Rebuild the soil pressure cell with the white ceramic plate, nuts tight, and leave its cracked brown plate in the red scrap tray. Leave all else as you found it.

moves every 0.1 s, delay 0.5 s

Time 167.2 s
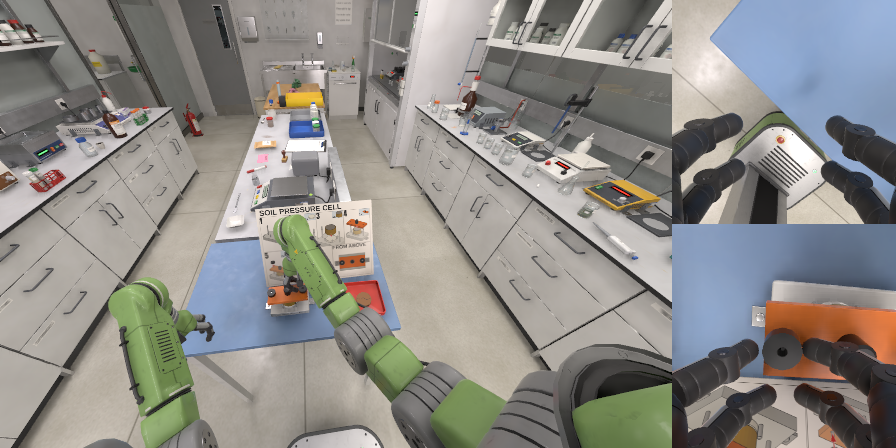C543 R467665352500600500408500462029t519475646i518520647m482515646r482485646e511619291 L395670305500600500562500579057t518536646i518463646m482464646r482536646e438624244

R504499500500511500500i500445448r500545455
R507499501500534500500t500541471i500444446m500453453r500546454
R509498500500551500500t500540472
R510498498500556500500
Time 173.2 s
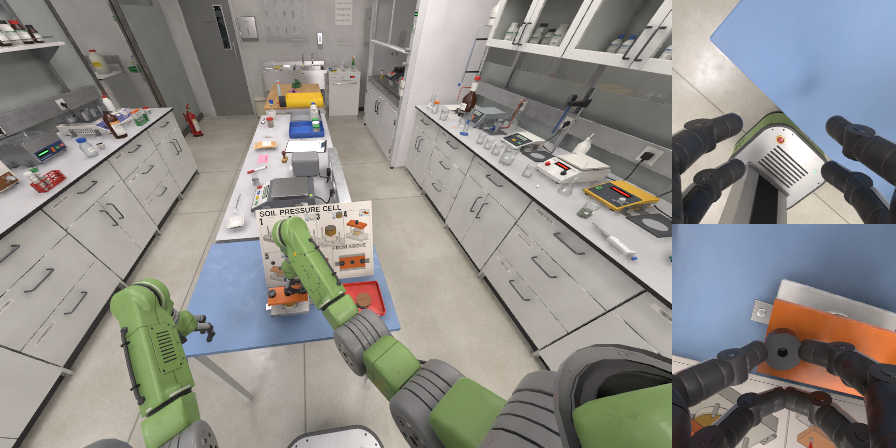C543 R467666352500600501409500458019t518482644i518517644m482504642r482496642e511621290 L395671305500600500562500579057t518536646i518463646m482464646r482536646e438625244

R510499496500557500500
R509499494500557500500
R508499492500557500500
R506499491500557500500
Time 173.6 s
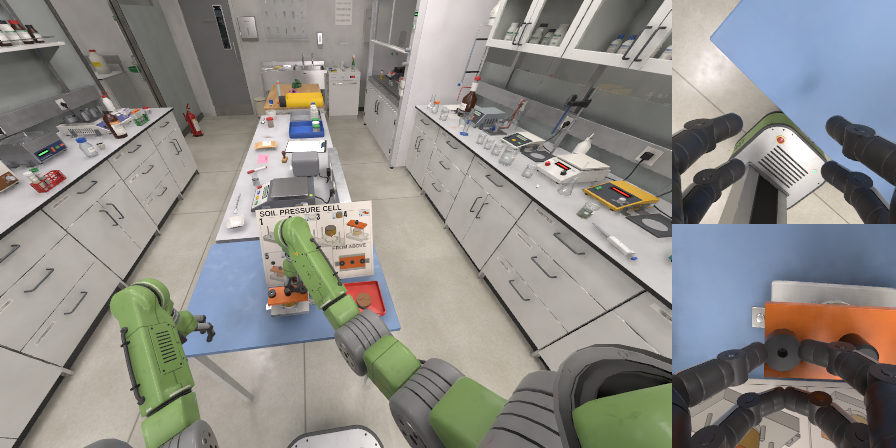C543 R469666352500600500400500500019t517482644i518517644m482504642r482496642e513623290 L395671305500600500562500579057t518536646i518463646m482464646r482536646e438625244

R504499490500557500500
R503499490500555500500t501534480i499451464m500459465r500541465
R501499493500538500500t501514495i500477491m500481490r500519490
Rt500499500i500500501m500499500r500501500
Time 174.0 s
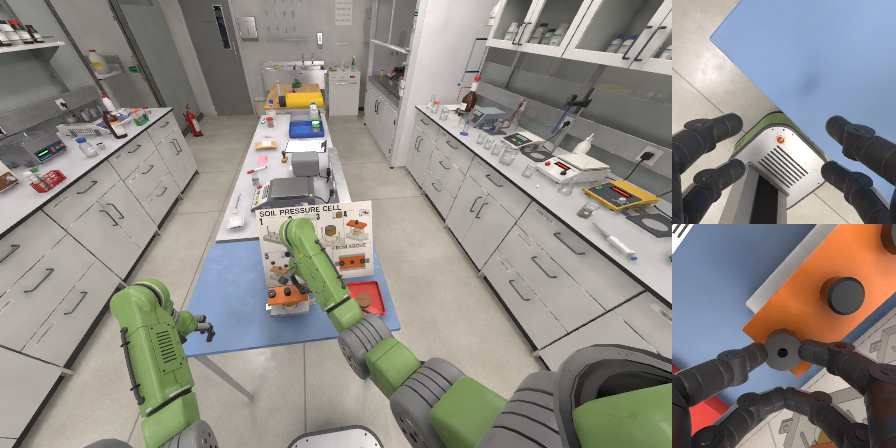C543 R473666350500600500443500582019t517482643i518517644m482504642r482496642e514626289 L395671305500600500562500579057t518536646i518463646m482464646r482536646e438625244

R501498501500483500500i500501500m500501500r500499500
R500498506499456500500t499499499i500501499m500501499
R499499508499444500500t500499500i500500499r500500499
R498499507500441500500t500499500m500500499r500500499
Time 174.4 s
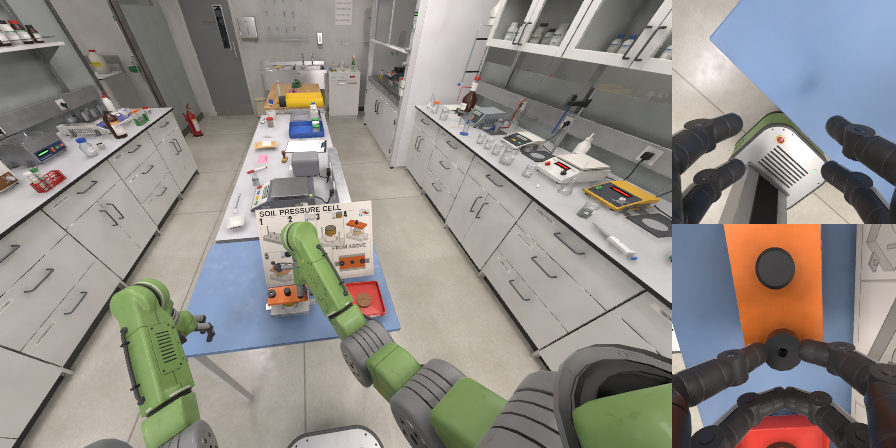C543 R474666347500600500511500599019t518482644i518517645m482504642r482496642e515629287 L395671305500600500562500579057t518536646i518463646m482464646r482536646e438625244

R496498506500441501500
R494499504500442501500
R494499503500442500500
R493499501500442500500t501497503i500501502m500507504r500493504
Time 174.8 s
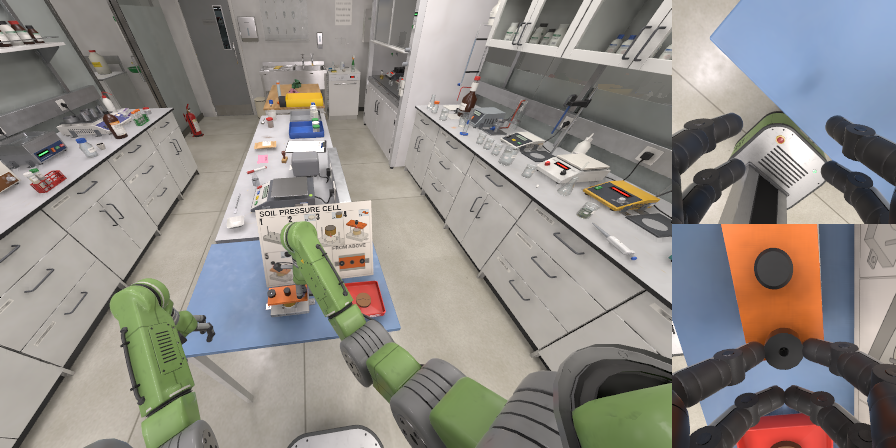C543 R473666349501600500465500593025t517479644i518520645m482507643r482493643e514627289 L395671306500600500562500579057t518536646i518463646m482464646r482536646e438625244

R492499500500442500500t501502502i500503501
R493500498501445500500t501505502i500502501m500506503
R496500498501464500500t500516494i500475490m500479490r500521490
R499500498500486500500t500532482i500452470m500455468r500545467
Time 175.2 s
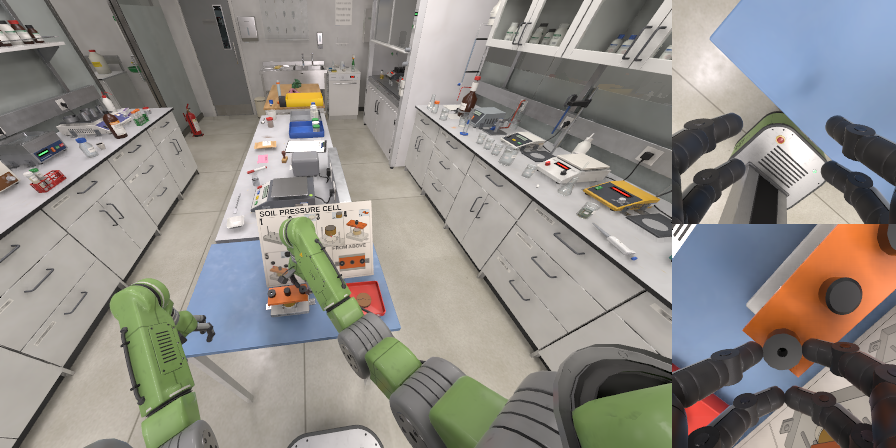C543 R471666351500600500409500542026t517479644i518520645m482507642r482493643e513623290 L395671305500600500562500579057t518536646i518463646m482464646r482536646e438625244

Rt500541470i500444452m500449450r500551449
Rt500538473i500447457m500456458r500545457
Rt500538475i500448459m500456461r500545460
Rt500536476i500449460m500457462r500544461
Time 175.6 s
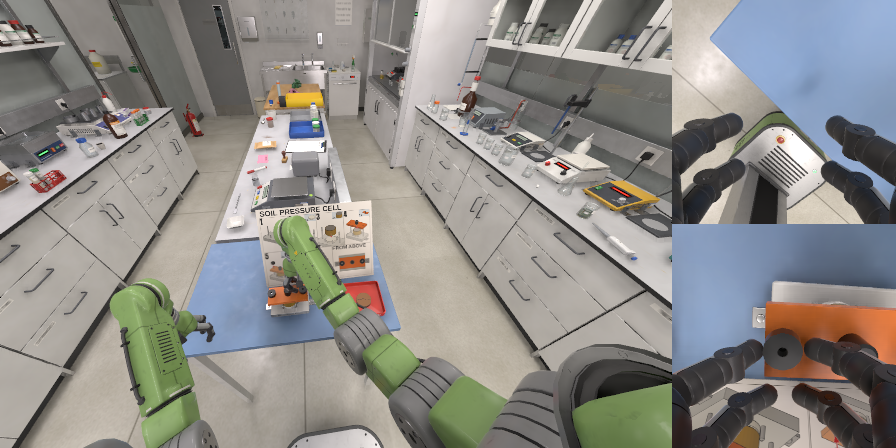C543 R467666352500600500407500463025t519481647i518522646m482513646r482487646e511621290 L395671305500600500562500579057t518536646i518463646m482464646r482536646e438625244

R501498499500501501500t500536477i500449461m500457463r500543462
R504498500500517501500t500535478i500449462m500458463r500543462
R507498500500540500500i500450463m500458464r500542463
R509498499500554500500t500534479i500450464m500459465r500542464
R510498498500558500500t500534480m500459466r500541465
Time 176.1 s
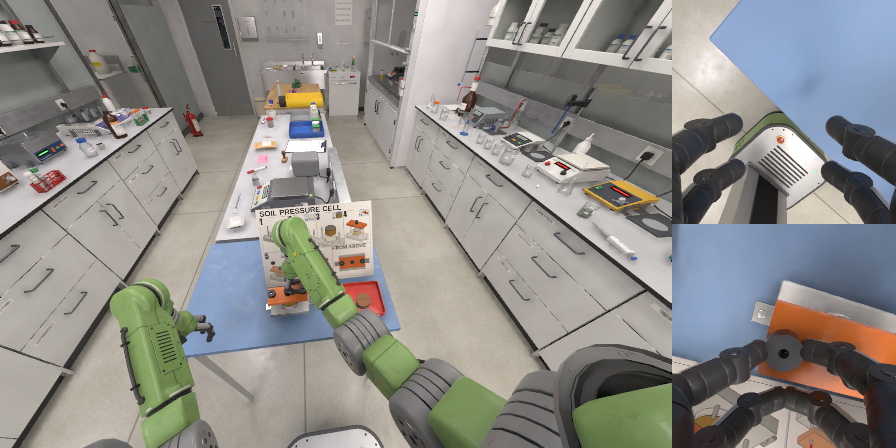C543 R467666352500600500409500458019t519483645i518518645m482504642r482496643e511621290 L395671305500600500562500579057t518536646i518463646m482464646r482536646e438625244

R509498496500558500500t500533480i500451465
R508499494500557500500m500460467r500541466
R507499492500557500500
R505499491500557500500
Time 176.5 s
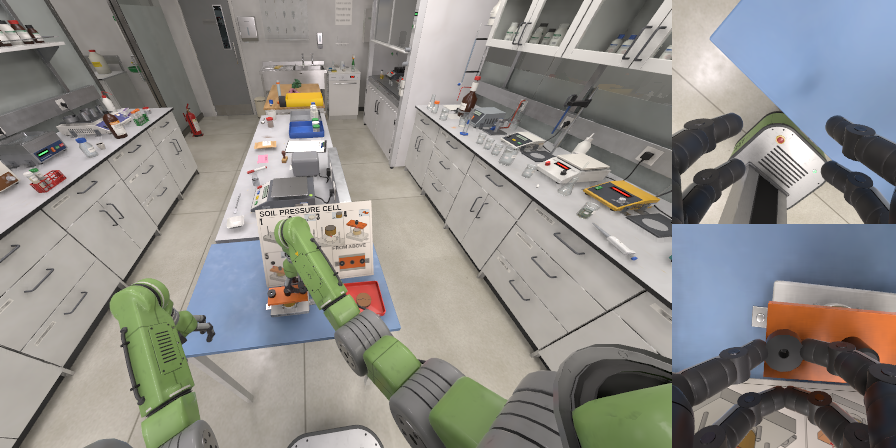C543 R469666352500600500400500495019t519483645i518518645m482504643r482496643e513623290 L395671305500600500562500579057t518536646i518463646m482464646r482536646e438625244

R503499491500557500500t499532481i500452466m500460468r500540467
R502498490499557501500t500530484i500455471m500463472r500537471
R501498493499541501500t500514494i500477491m500481490r500519490
R500498496500519500500t501500500i500499500m500499500r500501500
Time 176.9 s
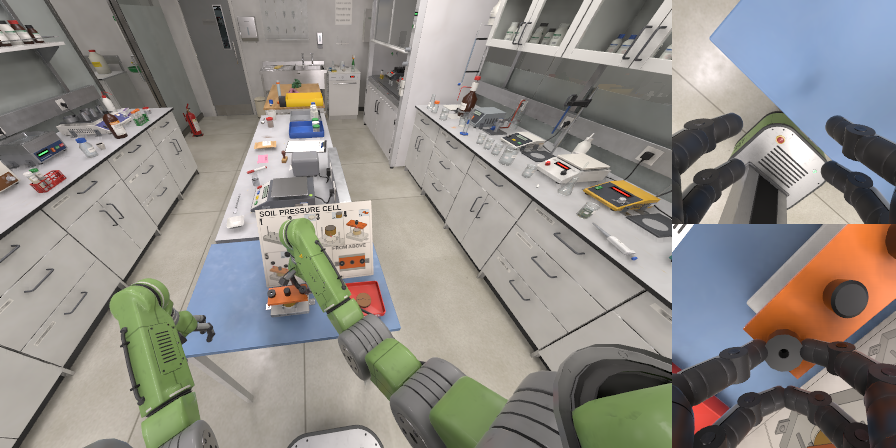C543 R472666350500600501432499573019t519483645i518518645m482504643r482496643e514626288 L395671305500600500562500579057t518536646i518463646m482464646r482536646e438625244

R501498501500489500500t500499500i500501500m500501500r500499500
R501498505500461500500t500499499m500501499r500499499
R500498508500446500500t500499499i500501499m500501499r500499499
R498499508500442500500t500497500i500502500m500502500r500498500
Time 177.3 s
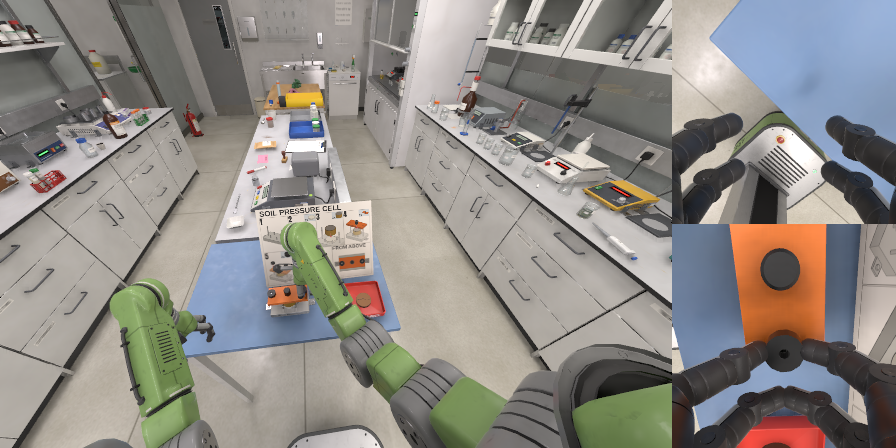C543 R473666347500600500513500599020t518482645i518518646m482505643r482495643e515629287 L395671305500600500562500579057t518536646i518463646m482464646r482536646e438625244

R497499506500442500500i500503500m500502500r500498500
R495499505500442500500i500501500
R494499503500442500500i500499500m500504500r500496500
R493499502500441500500t500498501i500500501m500506503r500494503
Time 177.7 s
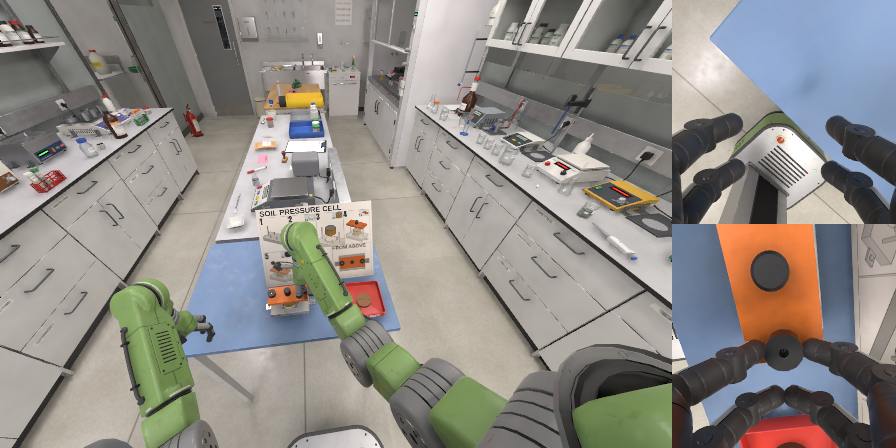C543 R473666349500600500469500595025t519479645i518520646m482507643r482493644e514627288 L395671306500600500562500579057t518536646i518463646m482464646r482536646e438625244

R492499500500441500500t500504501i500497501r500495503
R492500498500443500500t500508501i500496500
R495501498500460500500t500504501i500495500
R499500498500483501500t500498500i500495500
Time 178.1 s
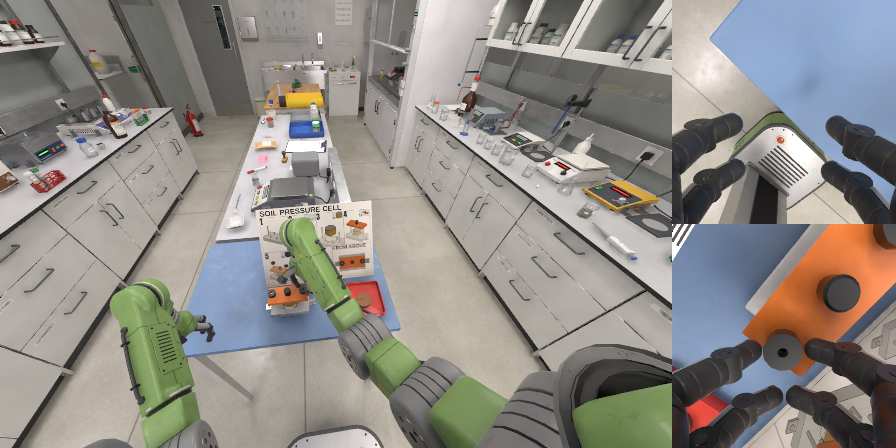C543 R471666352500600500412500547029t519477645i518522646m482509643r482491644e513624290 L395671305500600500562500579057t518536646i518463646m482464646r482536646e438625244

Rt500512495i500483494m500484494r500517493
R501499499501500500500t500529485i500463479m500464478r500537477
Rt500539476i500450461m500454462r500546462
Rt500535479i500453466m500463470r500537470
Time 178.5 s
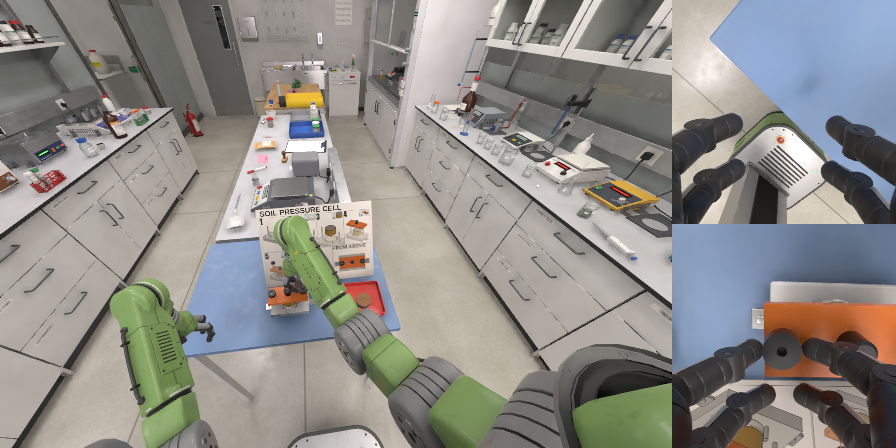C543 R467666352500600500408500461023t519480647i518520647m482515646r482485647e511621291 L395671305500600500562500579057t518536646i518463646m482464646r482536646e438625244

R502499499500506500500i500454467m500464472r500536472
R505499500500526500500t499534481i500455469m500465474r500535474
R508498500500547500500
R509498499500556500500
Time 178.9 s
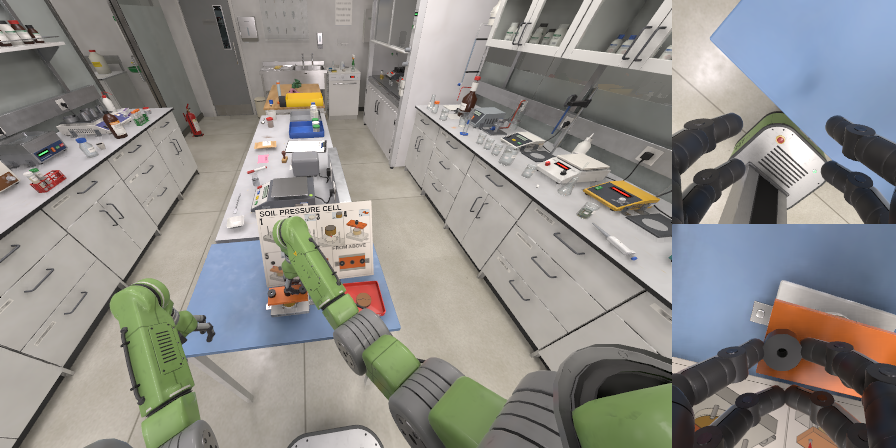C543 R467666352500600500409500458019t519482646i518517646m482505642r482496642e511621290 L395671305500600500562500579057t518536646i518463646m482464646r482536646e438625244

R509499498500557500500t501533481
R509499496500557500500
R508499494500558500500t501533482i500456470m500466475r500534475
R506499492500558500500
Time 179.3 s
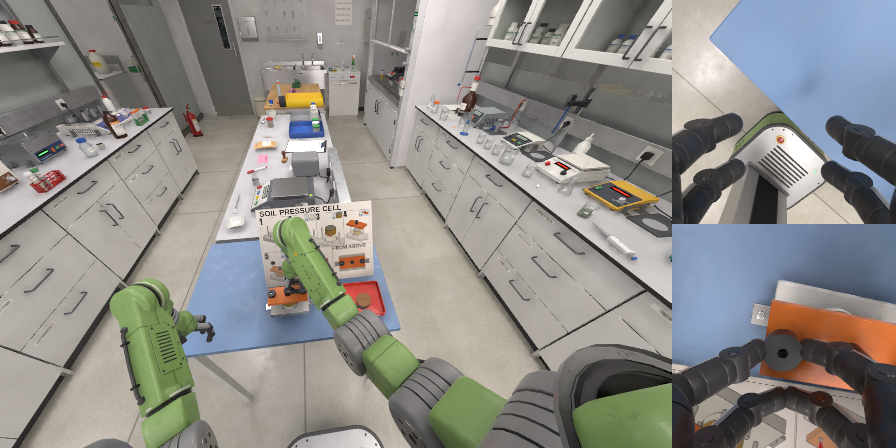C543 R468666352500600500401500483019t518482646i518517646m482505642r482496642e512622290 L395671305500600500562500579057t518536646i518463646m482464646r482536646e438625244

R505499491500557500500
R503499491500557500500
R502499491500552500500t500523489i500466482m500475484r500525484
R501498494500533500500t500507498i500489497m500492497r500508497
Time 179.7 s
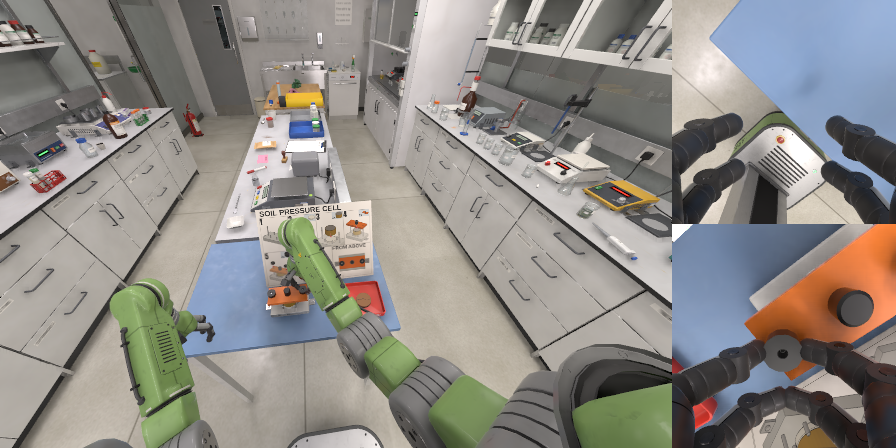C543 R472666351500600500423500563019t519482646i518517646m482505642r482496642e514626289 L395671305500600500562500579057t518536646i518463646m482464646r482536646e438625244

R500498498500508500500t500499500i500500501m500501500r500500501
R500498503500477500500t500499500i500501500r500499500
R500498506500453500500t500499499i500501499m500501499r500499499
R499498507500444500500t500498499i500501499m500501499r500498499
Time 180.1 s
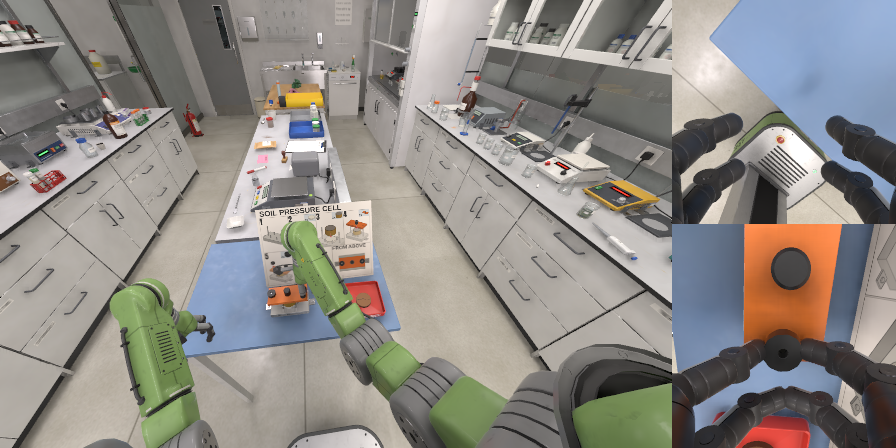C543 R473666348500600500498500600019t519482646i518517646m482505642r482496642e515629287 L394671305500600500562500579057t518536646i518463646m482464646r482536646e438625244

R498499507500442500500t500497500i500503500m500503500r500497500
R497499506500441500500t500497500i500503500m500502500
R495499505500442500500m500506501r500493501
R493499503500442500500t500500501m500510503r500489503
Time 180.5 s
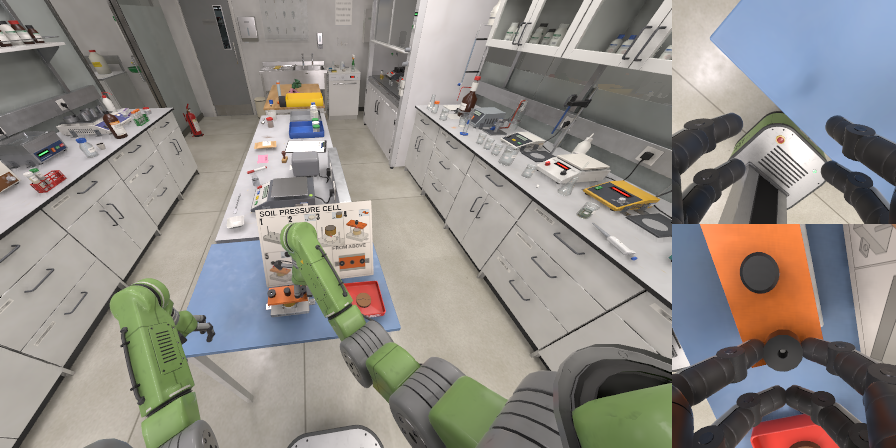C543 R473666349501600500481500598025t519479646i518520647m482508643r482494643e514628288 L395671306500600500562500579057t518536646i518463646m482464646r482536646e438625244

R492499501500442500500t500501501i500496500m500504503r500495503
R493500498500442500500t500507501i500495500
R494501497500448500500t500505500i500495500m500498501r500502501
R497500498500469500500t500505500i500495500
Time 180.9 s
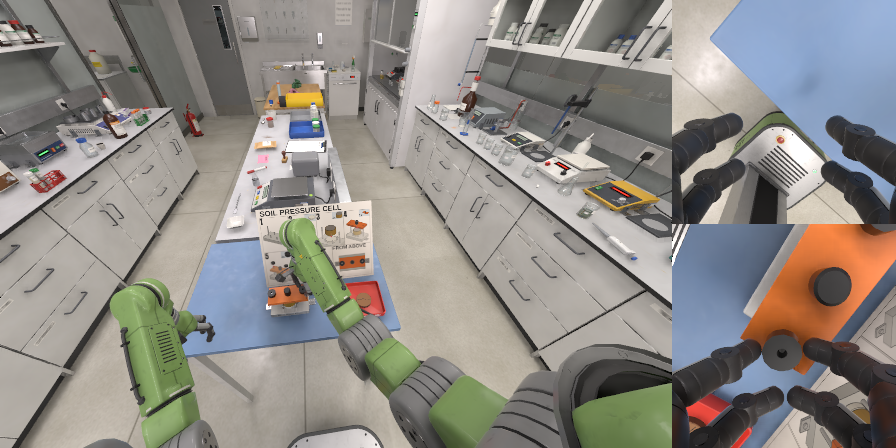C543 R472666351500600500418500557030t519476646i518522647m482510643r482491643e513624290 L395671305500600500562500579057t518536646i518463646m482464646r482536646e438625244

R499499499500489501500t499511496i500483494m500485494r500515494
Rt499528485i500460476m500463476r500538476
Rt499541472i500447456m500452458r500548458
R501499499t500536477i500451463m500463470r500537470
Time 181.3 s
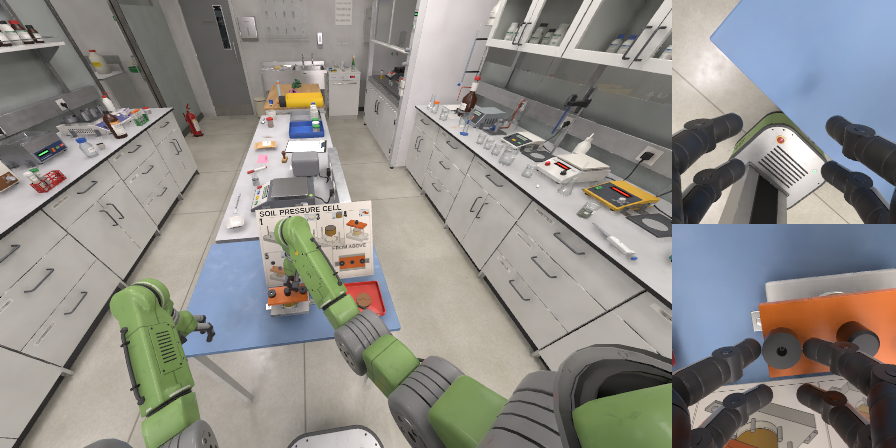C543 R468666352500600500406500467024t519480647i518520647m482516646r482485646e511622291 L395671305500600500562500579057t518536646i518463646m482464646r482536646e438625244

R502499499500511500500t500533479i500453466m500466474r500534473
R506498500500534500500t501532480i500454467m500467475r500534474
R508498500500551500500t501533481
R509498499500557500500t501534479i500451464m500464472r500536471
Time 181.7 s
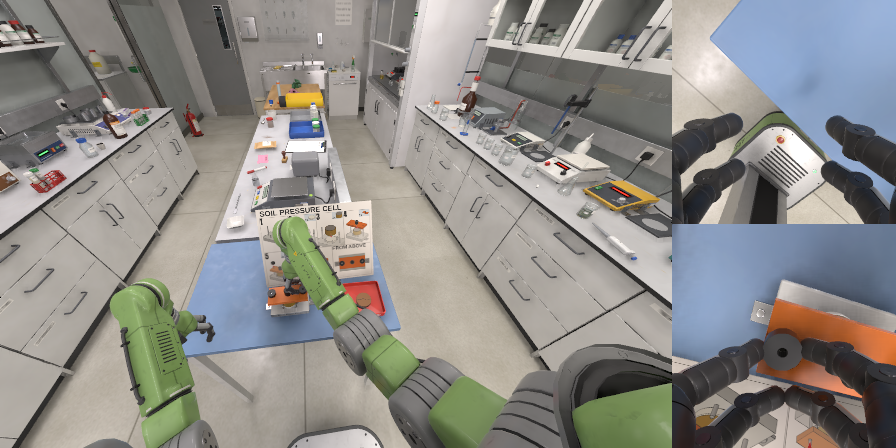C543 R467666352500600500409500458019t518482646i518517646m482505641r482496642e511622291 L395671306500600500562500579057t518536646i518463646m482464646r482536646e438625244

R509498497500558500500t500535478i500451463m500464471r500537470
R509498495500557500500
R507498493500557500500
R506499492500558500500
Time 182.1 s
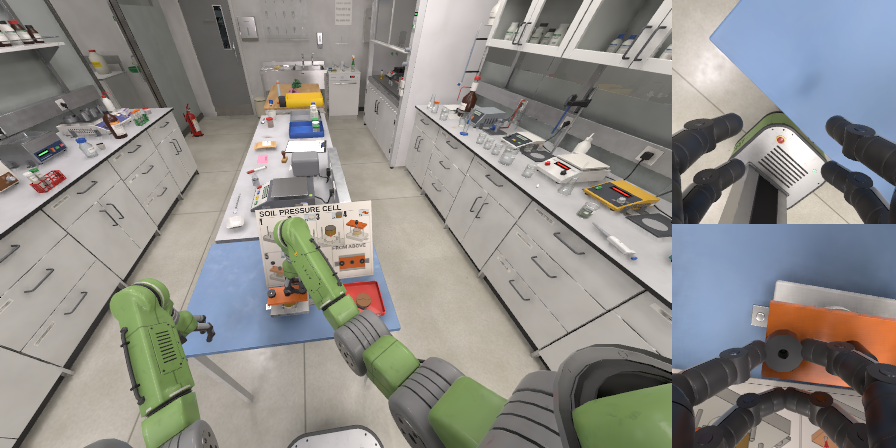C543 R469666352500600500401500489019t518483645i518517646m482505641r482496642e512623290 L395671305500600500562500579057t518536646i518463646m482464646r482536646e438625244

R504498491500558500500
R503498491500557500500
R501498492500547500500t500521490i500468483m500477486r500523485
R501498495500527501500t500502499i500496499m500497499r500503499
